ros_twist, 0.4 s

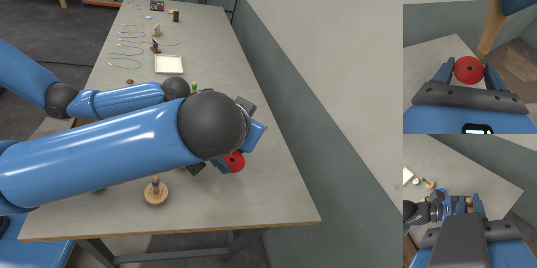R 810 126 258, 40 68 -62, 87 -50 0, 18. L 817 128 133, 77 -44 -47, -50 -87 0, 68. Camera 705 -186 558, 4 67 -74, 99 9 14

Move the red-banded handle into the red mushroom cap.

right_twist: {linear: {x: 0.000, y: 0.000, z: -0.065}, angular: {x: 0.05, y: -0.02, z: 0.01}}
right_gripper: {position: 0.000}
left_twist: {linear: {x: -0.017, y: -0.003, z: 0.034}, angular: {x: 0.00, y: 0.00, z: 0.00}}
left_gripper: {position: 0.058}
